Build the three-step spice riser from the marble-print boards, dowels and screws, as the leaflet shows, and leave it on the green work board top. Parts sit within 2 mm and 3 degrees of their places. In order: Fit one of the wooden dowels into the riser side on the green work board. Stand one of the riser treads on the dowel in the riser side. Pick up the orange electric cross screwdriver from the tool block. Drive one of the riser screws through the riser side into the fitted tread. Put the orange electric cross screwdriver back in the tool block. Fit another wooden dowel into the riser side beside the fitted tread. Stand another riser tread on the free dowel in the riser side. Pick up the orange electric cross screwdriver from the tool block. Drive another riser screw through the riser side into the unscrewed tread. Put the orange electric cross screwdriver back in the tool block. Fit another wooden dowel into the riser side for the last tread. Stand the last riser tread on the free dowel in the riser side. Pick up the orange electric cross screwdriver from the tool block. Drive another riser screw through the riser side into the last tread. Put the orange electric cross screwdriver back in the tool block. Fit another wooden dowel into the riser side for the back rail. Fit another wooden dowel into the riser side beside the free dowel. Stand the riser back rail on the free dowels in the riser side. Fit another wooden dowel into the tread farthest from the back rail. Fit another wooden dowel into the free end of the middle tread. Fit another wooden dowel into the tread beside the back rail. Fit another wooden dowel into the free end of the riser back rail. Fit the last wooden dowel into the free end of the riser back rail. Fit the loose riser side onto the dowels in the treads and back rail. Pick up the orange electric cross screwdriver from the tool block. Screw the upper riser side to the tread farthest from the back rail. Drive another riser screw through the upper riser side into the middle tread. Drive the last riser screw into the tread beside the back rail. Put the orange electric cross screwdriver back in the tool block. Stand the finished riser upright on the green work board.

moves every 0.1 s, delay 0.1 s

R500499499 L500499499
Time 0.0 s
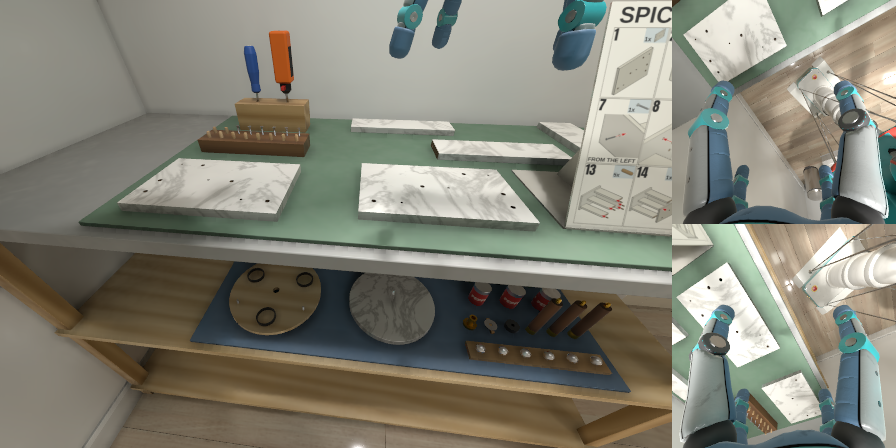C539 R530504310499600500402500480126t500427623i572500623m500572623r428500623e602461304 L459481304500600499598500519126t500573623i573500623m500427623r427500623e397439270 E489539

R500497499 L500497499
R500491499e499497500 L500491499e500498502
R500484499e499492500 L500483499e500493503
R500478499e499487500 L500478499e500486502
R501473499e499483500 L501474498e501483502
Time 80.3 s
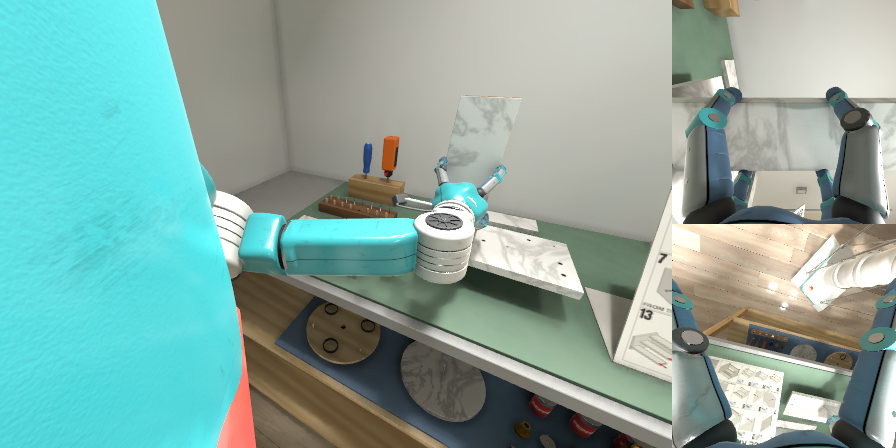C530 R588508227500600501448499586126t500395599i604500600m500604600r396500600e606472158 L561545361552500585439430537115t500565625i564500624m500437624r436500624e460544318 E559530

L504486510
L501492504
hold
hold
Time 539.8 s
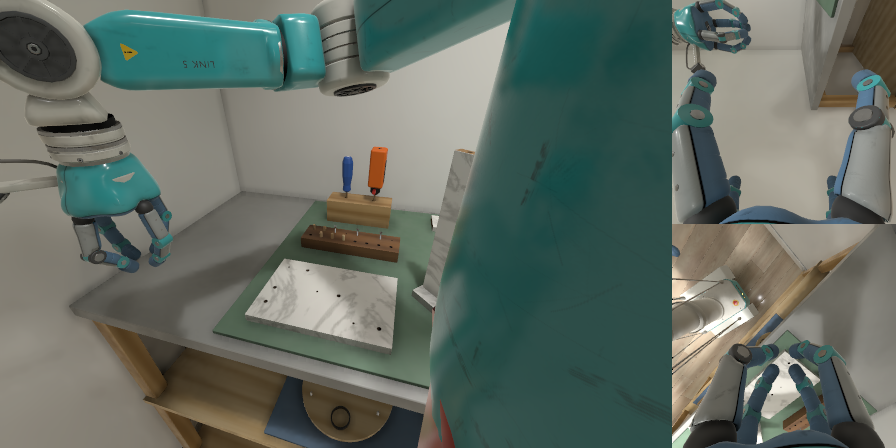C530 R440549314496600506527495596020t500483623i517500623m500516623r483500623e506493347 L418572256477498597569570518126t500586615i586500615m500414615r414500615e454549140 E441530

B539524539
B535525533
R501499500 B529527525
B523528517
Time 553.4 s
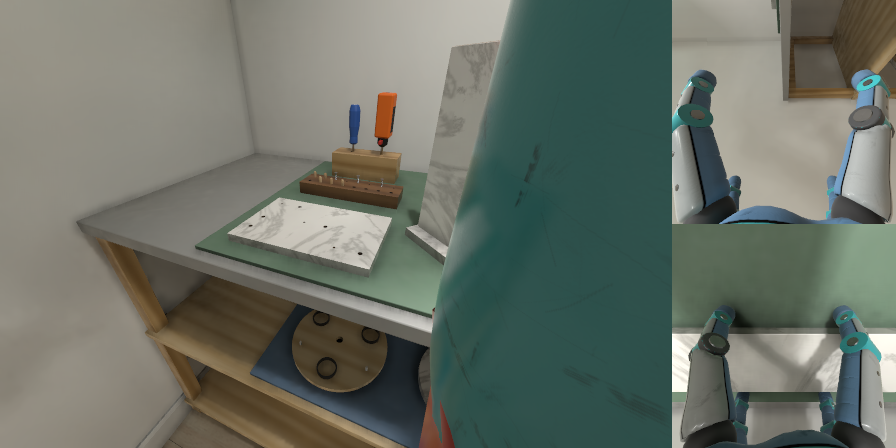C530 R609564403500600500461500592126t500430624i570500623m500570623r429500623e590469347 L418572256477498597569570518126t500586615i586500615m500414615r414500615e451547140 E441530

Rt500503500i495500500m500495500r505500500
Rt500503500i495500500m500495500r505500500
Ri495500500m500495500r505500500
Rt500503500i495500500m500495500r504500500
Ri495500500m500495500r504500500
Rt500503500i495500500m500495500r504500500
Rt500503499i501500500m500501500r504500500
Rt500504499m500501500r499500500
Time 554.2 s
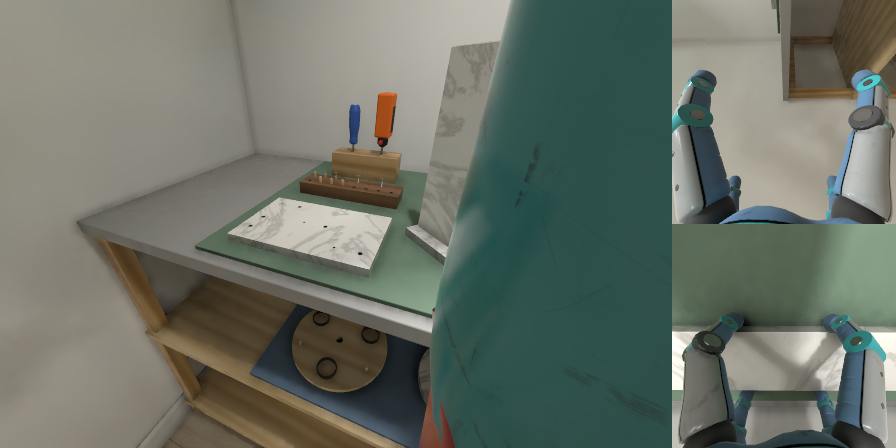C530 R609563404500600500461500592110t500438623i561500623m500561623r440500623e590469347 L418572256477498597569570518126t500586615i586500615m500414615r414500615e451547140 E441530

Rt500508501i484500501m500484501r514500501
Rt500528500i454500494m500454494r542500495
Rt500546493i435500479m500434478r565500479
Rt500550489i432500472m500432471r567500472
R500495500
R500490500
R500484500m500433472
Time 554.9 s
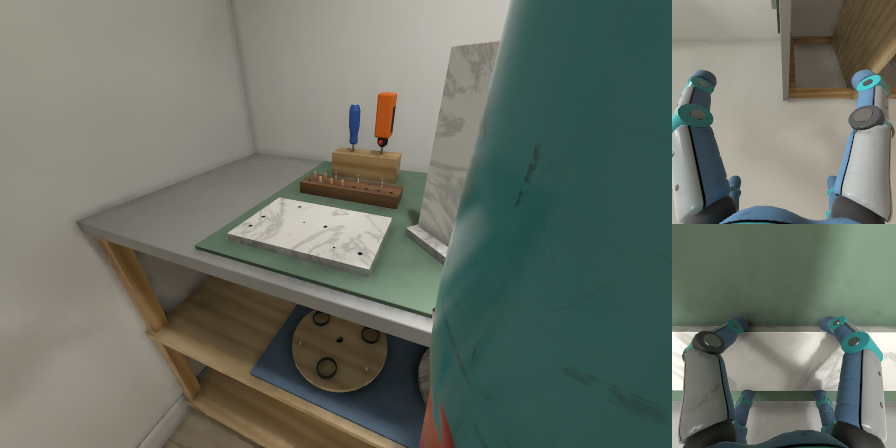C530 R609563404500600500461500592101t500443624i557500623m500557623r443500624e590468347 L418572256477498597569570518126t500586615i586500615m500414615r414500615e450547140 E441530

R500480499
R500479499
R500481500
R501489500
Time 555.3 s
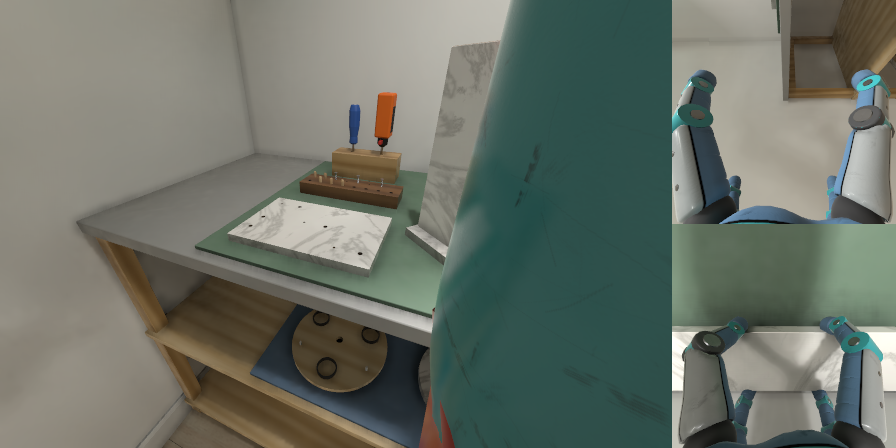C530 R609556404500600500462500592101t500443624i557500623m500557623r443500624e588462346 L418572256477498597569570518126t500586615i586500615m500414615r414500615e450547140 E441530

R500495500
hold
hold
hold
R501494500e500496500 L500495500e499496500
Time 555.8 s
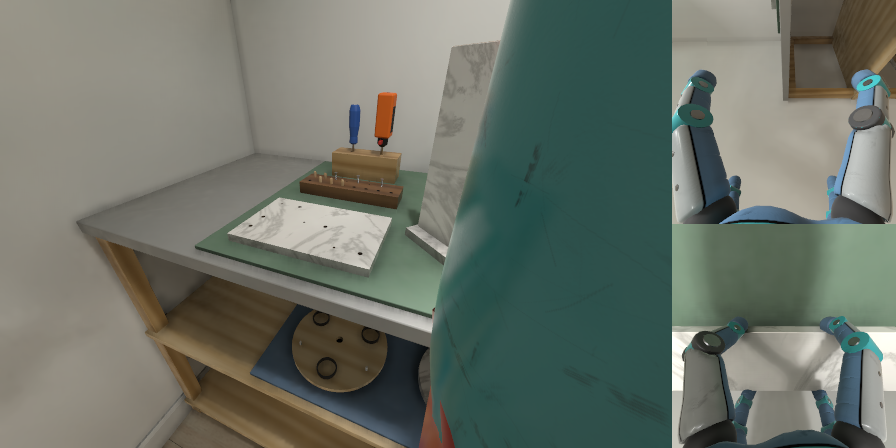C530 R609553404500600500462500592101t500443624i557500623m500557623r443500624e588460346 L418572256477498597569570518126t500586615i586500615m500414615r414500615e451547140 E441530

R501488500i434501473m499433472r566501473e500490500 L500488500e499489500
R500480500i434501473m499434472r566501473e501482500 L500481500e499482500
R500475499i434501472m499434472r566501472e501477499 L500477499e499478499
R501471499i434501472m499434472r566501472e500474499 L500472499e498477498
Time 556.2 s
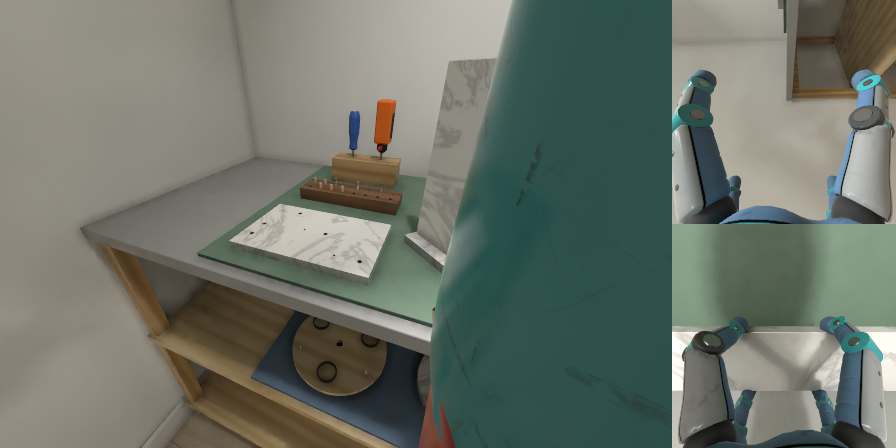C530 R609553404500600500462500592101t500443624i557500623m500557623r443500624e588461346 L418571256477498597569570518126t500586615i586500615m500414615r414500615e450548140 E441530

R500474500i434501472m499434472r566502472e499476500 L500474500e499478499
R500476500i434501473m499434472r566502473e500478500 L500476500e499478500
R499478500i434502473m499434472r566502473e501479500 L501478500e499478500
R501476499i434502473m499434472r566502473e501478499 L501477500e499478500
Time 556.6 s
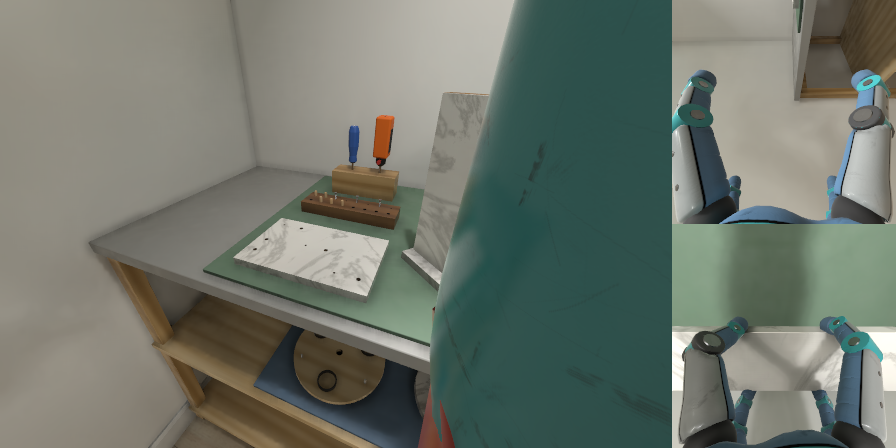C530 R609552404500600500462500592101t500443624i557500623m500557623r443500624e588460346 L418570256477498597569570518126t500586615i586500615m500414615r414500615e450548139 E441530

R500477499i434502472m499434472r566502472e500479500 L500478499e500479500
R500478499i434502472m499434472r566502472e500479500 L500479499e500479500
R500478500i434502473m499434472r566502473e500479500 L500479500e499479500
R501478500i434502473m499434472r566502473e500479500 L500478500e499479500
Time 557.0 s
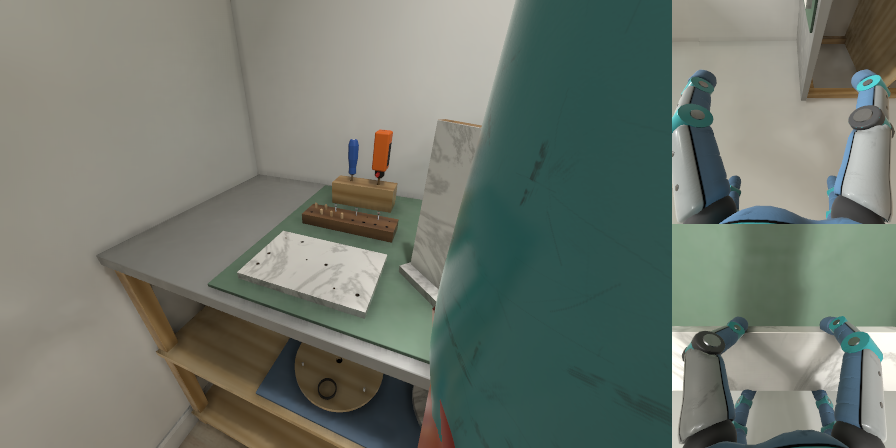C530 R609552404500600500462500592101t500443624i557500623m500557623r443500624e588460346 L418570256477498597569570518126t500586615i586500615m500414615r414500615e449548139 E441530

R500479500i434502472m499434472r566502472e501481500 L500480500e499479501
R500485500i434502472m499434472r566502472e502485500 L500486499e499480502
R501492499i434502472m498434472r566502472 L501493500e499489502
Ri434502472m498434472r566502472
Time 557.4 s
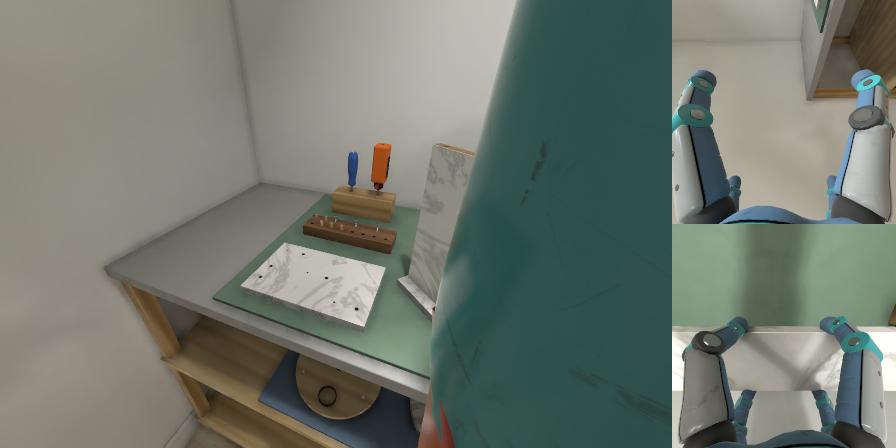C530 R609554404500600500461500592101t500443624i557500623m500557623r443500624e588461346 L418572256477498597569570518126t500586615i586500615m500414615r414500615e449548140 E441530

Ri434502472m498434472r566503472 L500499500
R500497500i434502472m498434472r566503472
Ri434503472m498434472r566503472
Ri434503472m498434472r566503472
R496496500500499500500i434503472m498434472r566503472 L503491499
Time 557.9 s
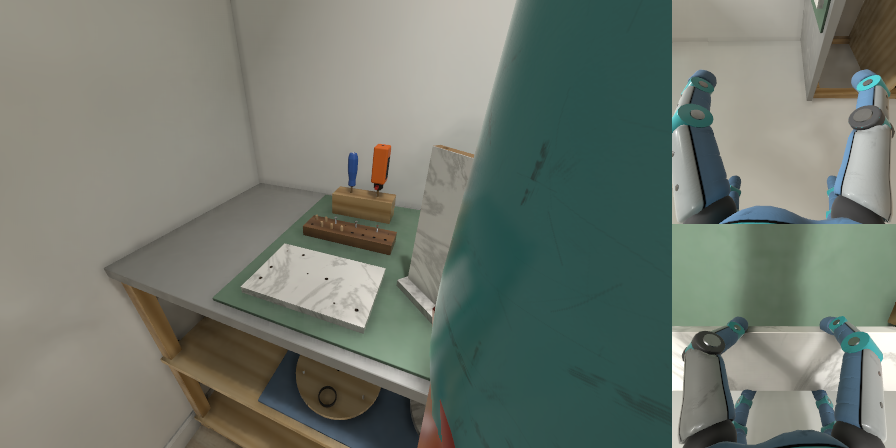C530 R609554404500600500462500592101t500443624i557500623m500557623r443500624e588460346 L418572256477498597569570518126t500586615i586500615m500414615r414500615e449547140 E441530

R490493500500497500500i434503473m498434472r566503473 L508483498
R479487500500494500500i434503473m498434472r566503473 L513473496
R469482501500491500500i434503473m498434472r566503472 L518464495
R462479501500488500500i434503473m498434472r566503472 L516466495
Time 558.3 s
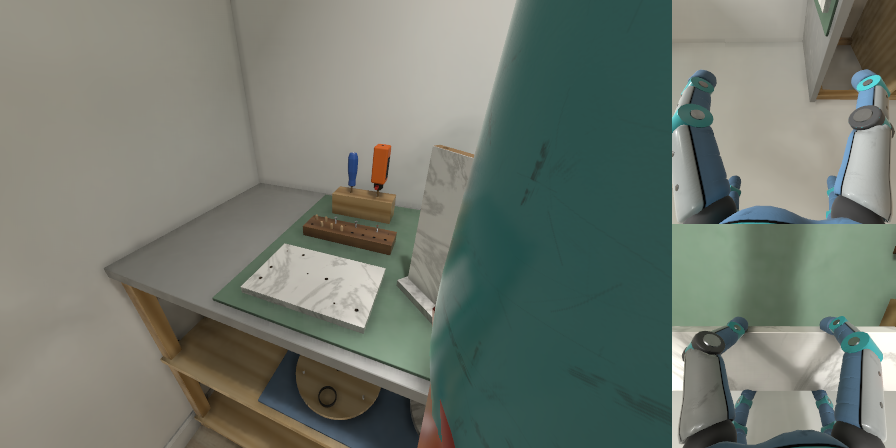C530 R604551404500600500457500590101t500443624i557500623m500557623r443500624e587457346 L422566256477498597569570518126t500586615i586500615m500414615r414500615e452547137 E441530

R458478501500487500500i434503473m498434472r566503472 L512474497
R457478501500488500500t500547489i434503473m498434472r566503472 L506485498
R457478502500487501500i434503473m498434472r566503472 L503494499
R456477501500486501500i434503473m498434472r566503472
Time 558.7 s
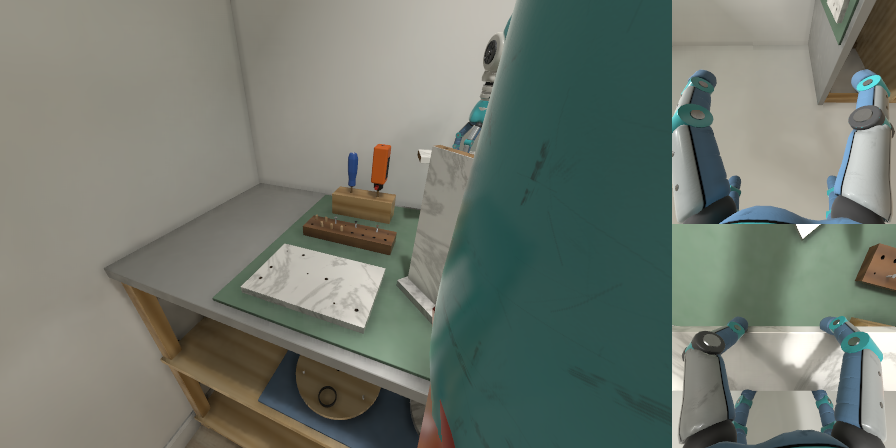C530 R587543405501600500442500581101t500443624i557500623m500557623r443500624e583448345 L427555254477498597569570518126t500586615i586500615m500414615r414500615e457547133 E441530

R454476501500486500500i434503473m498434472r566503472
R454476501500487500500i434503473m498434472r566503472
R456477501500487500500i434503473m498434472r566503472
R458478501500487500500i434503473m498434472r566503472
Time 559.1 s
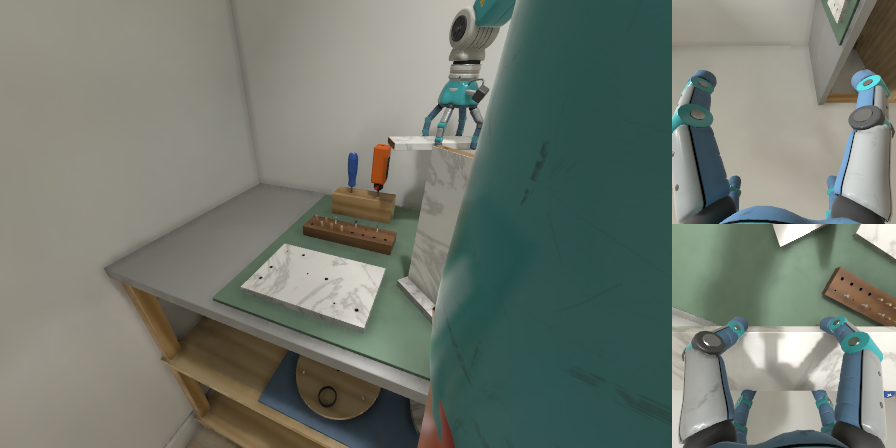C530 R567534406500600500426500567101t500443624i557500623m500557623r443500624e580443344 L427555254477498597569570518126t500586615i586500615m500414615r414500615e457547133 E441530

R458478501499488501500i434503473m498434472r566503472
R456478500499487501500i434503473m498434472r566503472
R455477501500486500500i434503473m498434472r566503472
R456477502500487500500i434503473m498434472r566503472
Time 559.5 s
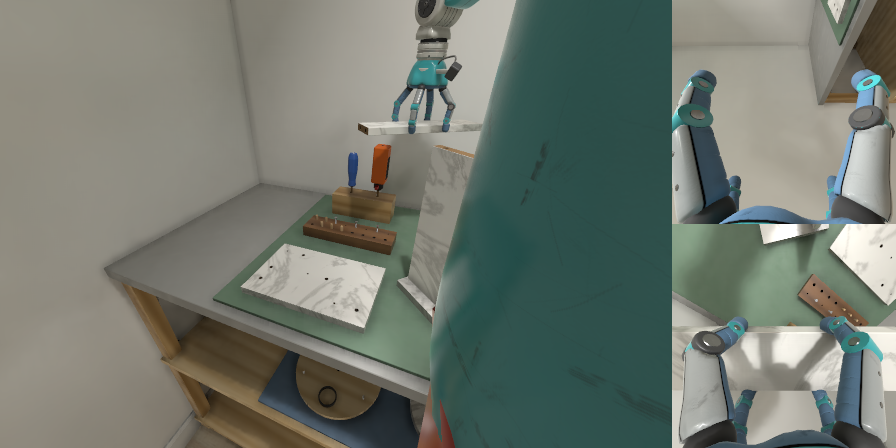C530 R548524406500600500414500551101t500443624i557500623m500557623r443500624e580447346 L427555254477498597569570518126t500586615i586500615m500414615r414500615e457547133 E441530

R458477502500488501500i434503473m498434472r566503472e491544517
R459478502500487500500i434503473m498434471r566504472e478530516
R458477501500487500500i434503474m498434472r566504473e469524517
R459478501500488500500i434503474m498434472r566504473
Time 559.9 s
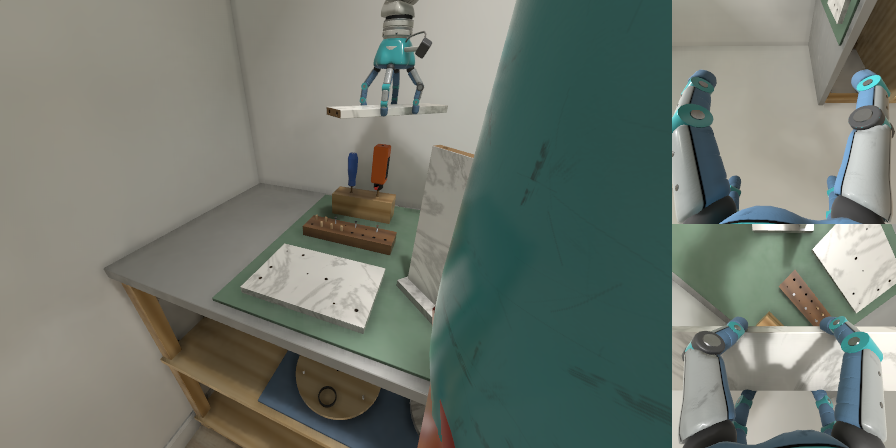C530 R530515408500600500406500533101t500443624i557500623m500557623r443500624e577464353 L427555254477498597569570518126t500586615i586500615m500414615r414500615e457547133 E441530

R463480501500489500500t500547490i434504474m498434472r566504473
R471484500500491501500i434504474m498434472r566504473
R482489500501494501500i434504474m497434472r566504473
R492493500i435504474m497434472r566504473
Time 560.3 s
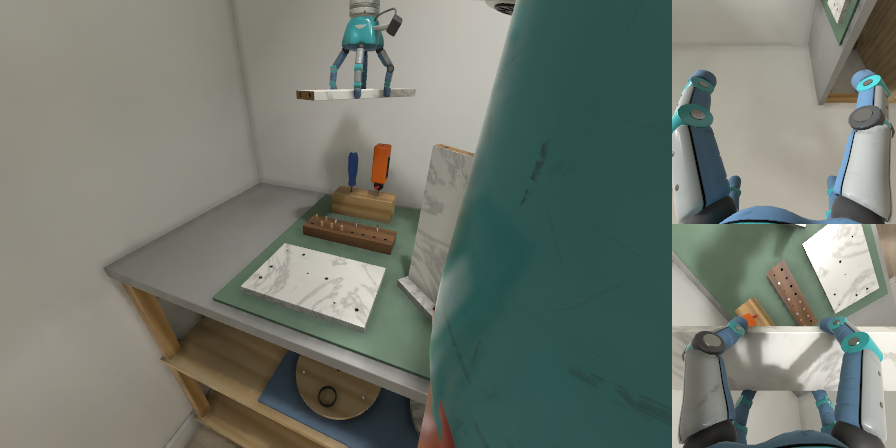C530 R514507408500600500402500517101t500443624i557500623m500557623r443500624e563470358 L427554254477498597569570518126t500586615i586500615m500414615r414500615e457547133 E441530

R498496499500499500500i435504474m497434472r566504473
Ri435504474m497434472r566504472
Ri435504474m497434472r566504472
R501498500i435504474m497434472r566504472
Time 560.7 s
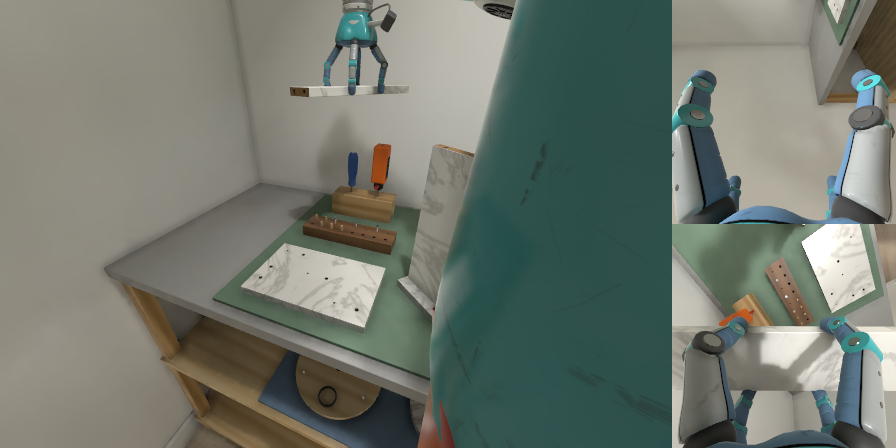C530 R511506408500600500401500515101t500443624i557500623m500557623r443500624e561470359 L427554254477498597569570518126t500586615i586500615m500414615r414500615e457547133 E441530

R501498500i435504474m497434472r566504472 B499500495
Rt500546490i435504474m497434472r566504472 B496500483
Ri435504474m497434472r566504472 B493500467
R505497498i435504474m497434472r566504472 L503497499 B491499454
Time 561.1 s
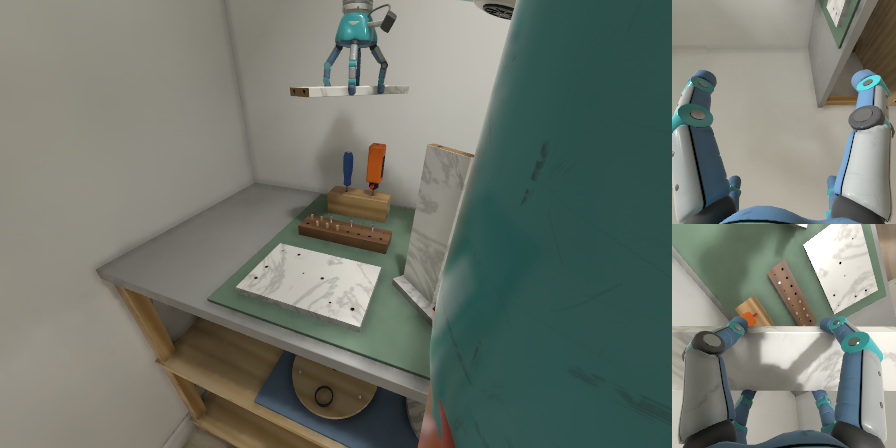C530 R511506408500600500401500515101t500443624i557500623m500557623r443500624e560470359 L427555254477498597570570518126t500586615i586500615m500414615r414500615e459547132 E441530

Ri435504474m497434472r566504472 B489498444
R501498500i435504474m497434472r566504472 L500499501 B487497433
Ri435504474m497434472r566504472 B485497423
R502498499i435504474m497434472r566504472 L501499500 B484496418
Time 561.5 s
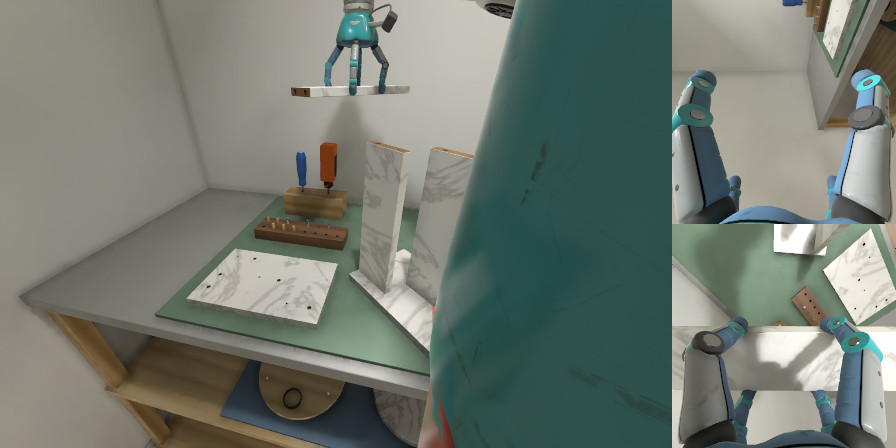C530 R512506409500600500401500515101t500443624i557500623m500557623r443500624e558470360 L427554254477498597569570518126t500586615i586500615m500414615r414500615e459547132 E441530

Ri435504474m497434472r566504472 B485493415
R500498500i435504474m497434472r566504472 B485492412
Ri435504474m497434472r566504472 B487492413
Ri435504474m497434472r566504472 B489490421
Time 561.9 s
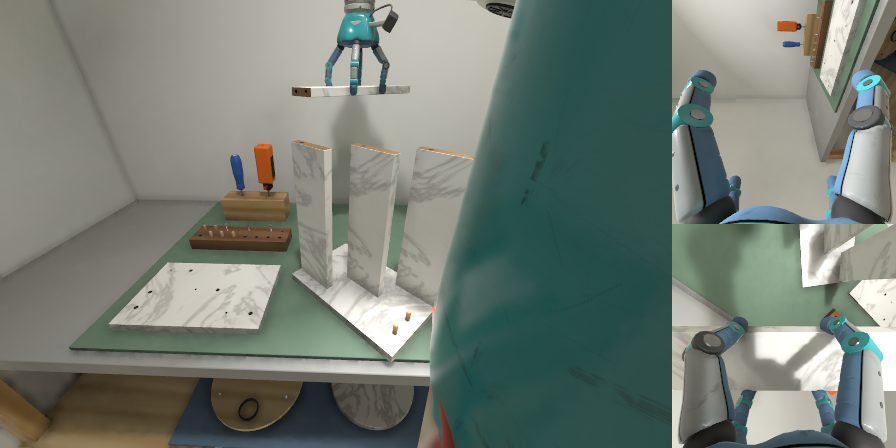C530 R512506409500600500401500515101t500443624i557500623m500557623r443500624e558470360 L427554255477498597569570518126t500586615i586500615m500414615r414500615e459547132 E441530

Ri435504474m497434472r566504472 B492488433
Ri435504474m497434472r566504472 B495487447
R498499501i435504474m497434472r566504472 B498487464
Ri435505474m497434472r566505472 L500499499 B501487481
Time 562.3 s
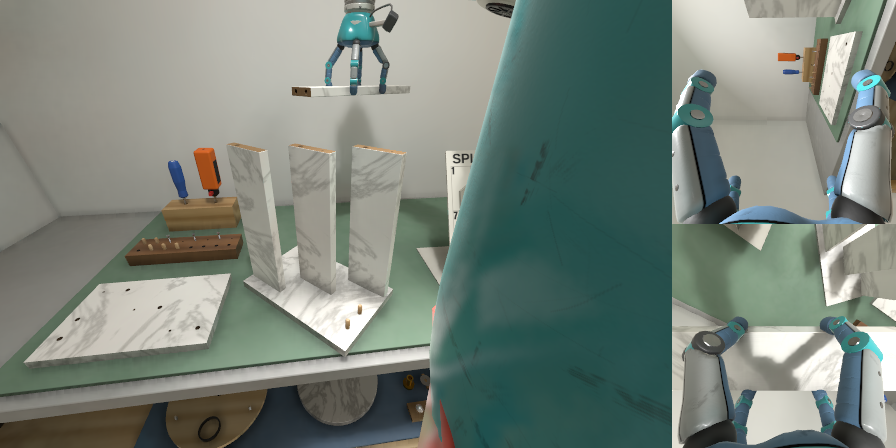C530 R512506409500600500401500515101t500443624i557500623m500557623r443500624e560470359 L427554255477498597569570518126t500586615i586500615m500414615r414500615e458547133 E441530

R497498499i435505474m497434472r566505472 L499499498 B502486487
R498499500i435505474m497434472r566505472 L499499498 B502485485
R501499500i435505474m497434472r566505472 L501498500 B502485477
Ri435505474m497434472r566505472 B503484467
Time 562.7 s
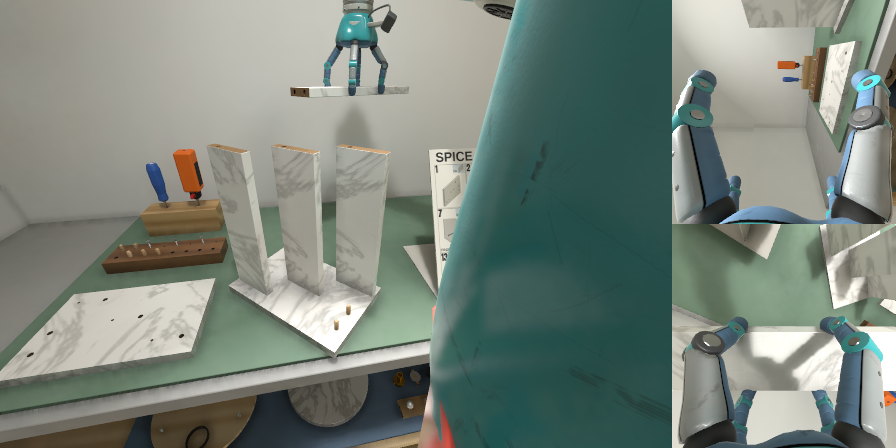C530 R511507408500600500401500515101t500443624i557500623m500557623r443500624e560470359 L427554254477498597570570518126t500586615i586500615m500414615r414500615e459547132 E441530

Ri435505474m497434472r566505472 B504483460
Ri435505474m497434472r566505472 B504482455
Ri435505475m497434472r566505472 L499500501 B505482450
R501497499i436505475m497434472r566505472 B505481443
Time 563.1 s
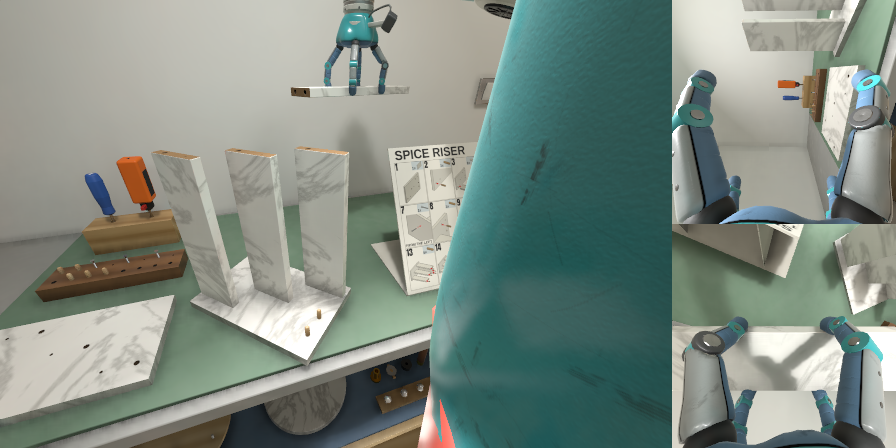C530 R511507409500600500401500515101t500443624i557500623m500557623r443500624e559470359 L427554254477498597569570518126t500586615i586500615m500414615r414500615e460547132 E441530

Ri436505475m497434472r566505472 B505479440
R500499500i436505475m497434472r566505472 B505477438
Ri436505475m497434472r566505472 L500499501 B506476432
Ri436505475m497434472r566505472 B506474434
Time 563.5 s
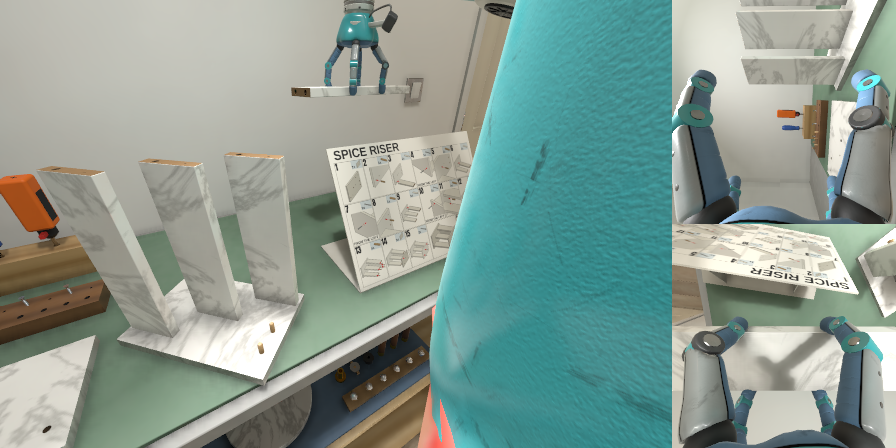C530 R512506409500600500401500515101t500443624i557500623m500557623r443500624e557470360 L427554255477498597569570518126t500586615i586500615m500414615r414500615e461547131 E441530

Ri436505475m497434472r566505472 B506472437
R500498500t500545491i436505475m497434472r566505472 B505470438
Ri436505475m497434472r566505472 B505468438
Ri436505475m496434472r566505472 B504466440
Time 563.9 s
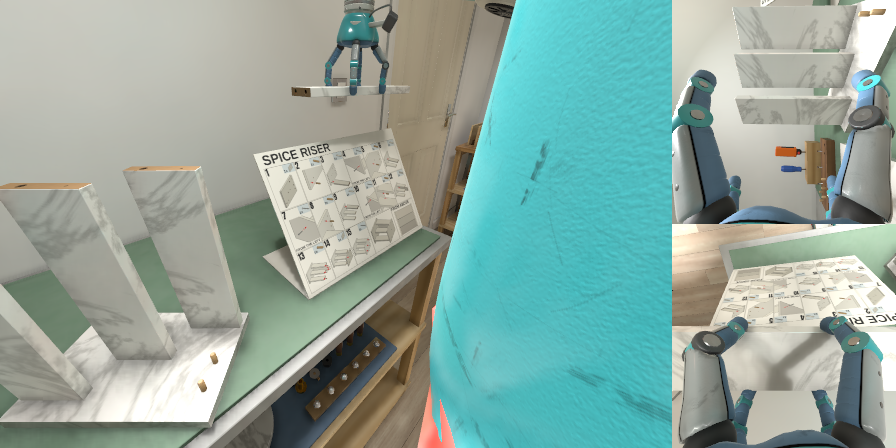C530 R512506409500600500401500515101t500443624i557500623m500557623r443500624e558470360 L427554255477498597569570518126t500586615i586500615m500414615r414500615e461547132 E441530

Ri436505475m496434472r566505472 B504464445
Ri436505475m496434472r566505472 B503462449
Ri436505475m496434472r566505472 B502460453
Ri436505475m496434472r566505472 B502458459
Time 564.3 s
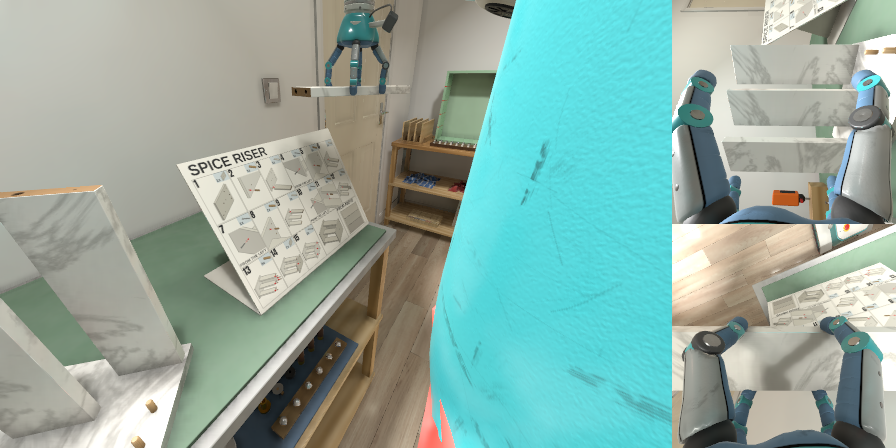C530 R512506409500600500401500515101t500443624i557500623m500557623r443500624e558470359 L427554255477498597569570518126t500586615i586500615m500414615r414500615e460547132 E441530

Ri436505475m496434472r566505472 B501457468
R499498500i436505475m496434472r566505472 B500455475
Ri436505475m496434472r566505472 B500454479
Ri436506475m496434472r566505472 B500453476
